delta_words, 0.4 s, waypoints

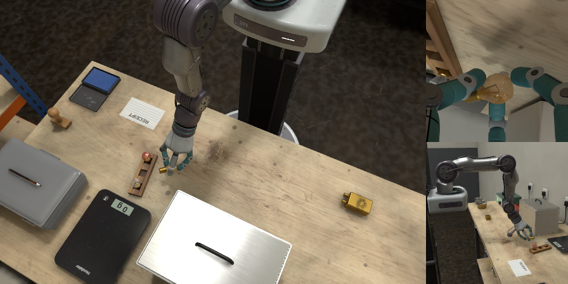R -139 827 353, -32 85 -42, 77 -2 -64, 25, tips 0 -18 123, 18 10 123, -16 10 123. Camera 875, -3 89 46, 100 3 0

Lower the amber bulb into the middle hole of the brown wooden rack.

R up 4 tipnear 18 cw 27 tipright 10 close 15t500502499i497499499m503498499
